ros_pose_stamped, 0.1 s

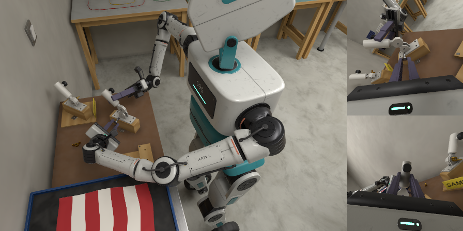R 422 -304 165, 87 45 20, 45 -55 -71, 31. L 445 -224 86, -39 -81 -45, -55 59 -59, 18. Base. Camera 446 542 944, -24 -63 -74, -94 35 0
right_pose: {position: {x: 0.4215, y: -0.3039, z: 0.1645}, orientation: {x: -0.622, y: 0.105, z: -0.621, w: 0.465}}
right_gripper: {position: 0.0312}
left_pose: {position: {x: 0.4454, y: -0.2242, z: 0.0865}, orientation: {x: 0.171, y: -0.833, z: 0.420, w: 0.318}}
left_gripper: {position: 0.0175}
base: {forward: 0.0000, left: 0.0000, turn_left: 0.000}

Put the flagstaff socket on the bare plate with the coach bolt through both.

right_pose: {position: {x: 0.4190, y: -0.3051, z: 0.1631}, orientation: {x: -0.607, y: 0.107, z: -0.629, w: 0.474}}
right_gripper: {position: 0.0000}
left_pose: {position: {x: 0.4455, y: -0.2241, z: 0.0865}, orientation: {x: 0.171, y: -0.833, z: 0.420, w: 0.318}}
left_gripper: {position: 0.0000}
